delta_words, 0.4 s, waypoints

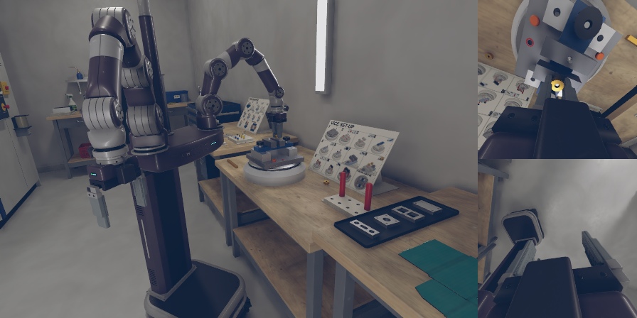R -284 282 549, 0 100 0, -48 0 -88, 94. L 186 320 1391, 1 100 0, -60 0 80, 24. Base. Camera 537, -2 30 95, 100 6 0

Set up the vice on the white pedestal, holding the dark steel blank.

R away 1 L left 1 tipaway 0 open 10 B500500500
